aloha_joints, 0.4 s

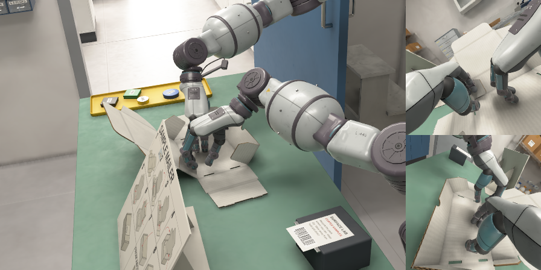R joints 56 51 -61 82 98 -59 -60, 677 -284 883, 1 1 -100, 26 96 1, 50, tips 21 23 153, 30 93 155, 6 93 155. L joints 59 12 -77 90 2 -81 83, 709 -151 904, 26 -3 -97, -96 -12 -25, 25, tips 21 -35 154, 30 -79 154, 6 -81 154. Torso joints 566. Base. Camera 901 1039 1675, -15 -85 -50, -97 22 -9
[1.022, 0.205, -1.344, 1.567, 0.029, -1.415, 1.453, 0.21, 0.021, -0.035, 0.154, 0.030, -0.079, 0.154, 0.006, -0.081, 0.154, 0.983, 0.892, -1.065, 1.428, 1.716, -1.037, -1.043, 0.42, 0.021, 0.023, 0.153, 0.030, 0.093, 0.155, 0.006, 0.093, 0.155, 0.566, 0.000, 0.000, 0.000]

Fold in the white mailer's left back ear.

[1.030, 0.191, -1.338, 1.541, 0.039, -1.415, 1.439, 0.22, 0.021, -0.035, 0.154, 0.030, -0.081, 0.155, 0.006, -0.081, 0.154, 0.962, 0.885, -1.053, 1.406, 1.743, -1.021, -1.089, 0.42, 0.020, 0.023, 0.154, 0.030, 0.092, 0.154, 0.006, 0.094, 0.155, 0.565, 0.000, 0.000, 0.000]
